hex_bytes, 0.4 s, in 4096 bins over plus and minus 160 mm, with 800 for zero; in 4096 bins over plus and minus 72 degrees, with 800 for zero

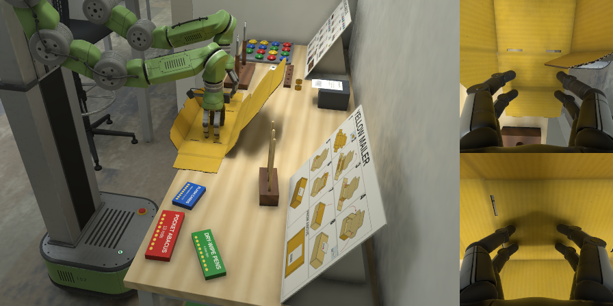R -41 716 1157, 1 100 0, 16 0 99, 66, tips 19 -41 147, 18 41 146, -18 41 147, -18 -41 146. L -23 686 1373, -3 98 -18, -98 1 18, 66, tips 19 40 147, 18 -42 147, -18 -40 147, -18 41 147. Base. Camera 1583, 1 58 82, 100 -2 0

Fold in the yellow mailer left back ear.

80080080080080080072E8008008008008008008008008008008008005C355C7D47F87338007A380480E7FF800800800800800800800800800800800800
